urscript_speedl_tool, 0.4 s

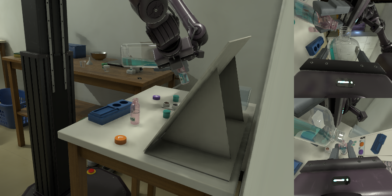R 119 140 745, 39 61 69, 90 -41 -14, 26. L 41 103 777, -61 2 -79, -10 -99 5, 82. Base. Camera 289, 2 31 95, 100 -5 0

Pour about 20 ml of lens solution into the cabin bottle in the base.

speedl(in_tool([0.000, 0.000, 0.000, 0.00, 0.00, 0.00]), a=5) # right
rq_move(255) # right
speedl(in_tool([0.000, 0.000, 0.000, 0.00, 0.00, 0.00]), a=5) # left
rq_move(88) # left
set_base([0.000, 0.000, 0.000])
